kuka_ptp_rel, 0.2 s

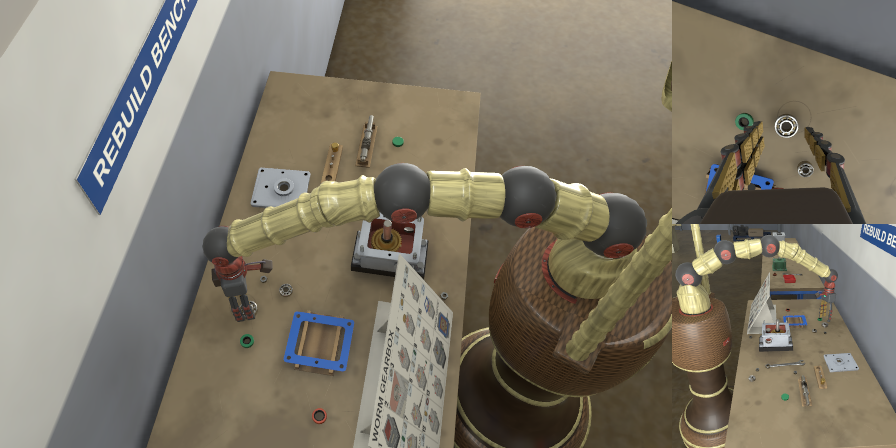R joints -33 61 13 48 0 58 -10, 704 438 70, 0 0 -100, 68 -73 0, 66. Torso joints 325. Base. Camera 112 830 1465, 32 -43 -85, -84 -55 -4

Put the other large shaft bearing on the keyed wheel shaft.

PTP_REL {A1 0.02, A2 0.27, A3 -0.13, A4 -0.26, A5 0.00, A6 0.14, A7 -0.02}
